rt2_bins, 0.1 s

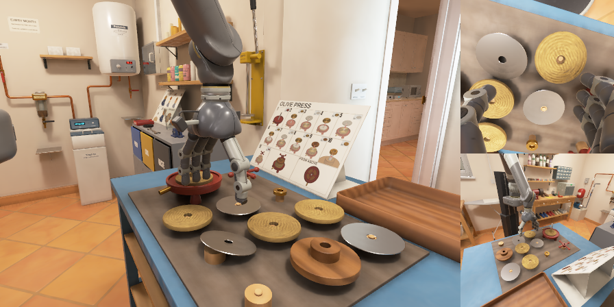R 454 -238 121, 0 2 -100, 21 98 2, 129, tips 0 -78 176, 30 75 178, 0 75 178, -30 75 178. Base. Camera 21 -589 324, 79 57 -24, 58 -81 -1

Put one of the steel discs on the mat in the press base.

0 134 129 126 126 128 115 38 128 130 128 128 128 128 128 128 128 128 128 128 128 128 128
